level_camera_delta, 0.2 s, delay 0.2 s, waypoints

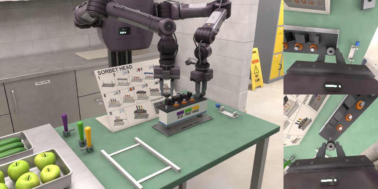R 102 423 1122, 0 100 0, 99 0 -17, 31. L 281 476 1248, 0 100 0, 82 0 57, 30. Base. Camera 604, -1 36 93, 100 2 0

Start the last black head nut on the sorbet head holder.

R500510500500501501487 L500500500500500500488 B500500500
